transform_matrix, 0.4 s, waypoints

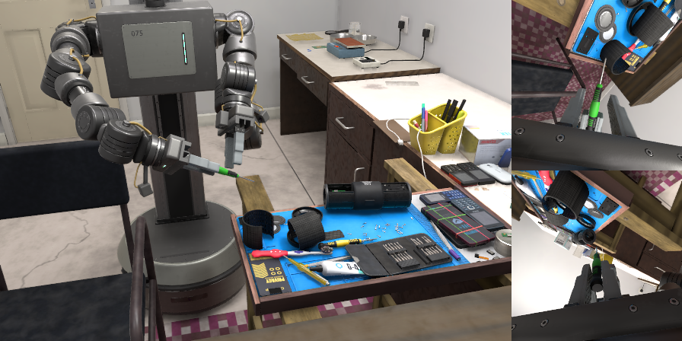R 699 100 149, -8 89 -45, -72 -36 -59, 16. L 672 153 148, 63 -18 -76, 76 33 56, 36. Camera 1620 48 611, -88 15 -46, 18 98 -3
right matrix: 0.686 -0.724 -0.078 0.699 -0.279 -0.360 0.890 0.100 -0.672 -0.589 -0.448 0.149; gripper: 0.016
left matrix: -0.149 0.765 0.627 0.672 0.928 0.327 -0.179 0.153 -0.342 0.555 -0.758 0.148; gripper: 0.036

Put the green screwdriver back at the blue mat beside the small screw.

right matrix: 0.687 -0.723 -0.072 0.700 -0.281 -0.356 0.891 0.111 -0.670 -0.592 -0.447 0.142; gripper: 0.000
left matrix: -0.151 0.720 0.678 0.675 0.916 0.359 -0.178 0.143 -0.372 0.594 -0.714 0.152
